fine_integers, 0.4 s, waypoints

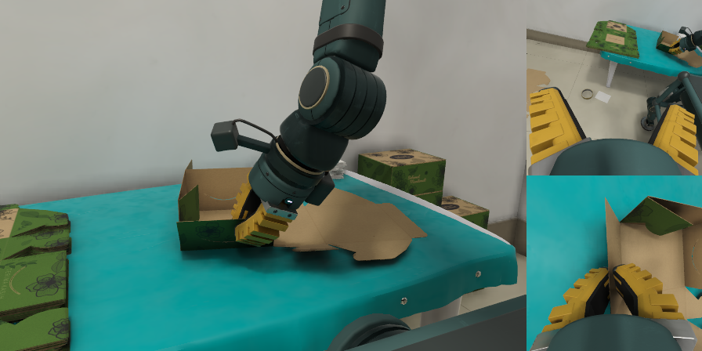R 98 -493 394, 35 -46 -82, -18 -89 42, 0. L 463 58 572, -2 -92 -39, -100 0 5, 87. Camera 277 -23 604, -38 -88 -28, -92 39 -1
9825,-49254,39438,26182,-1238,5380,0,46279,5778,57227,15149,-14633,9473,8695

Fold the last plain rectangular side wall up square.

9494,-51686,40388,29171,-2454,6600,17,46283,5784,57232,15151,-14635,9473,8702
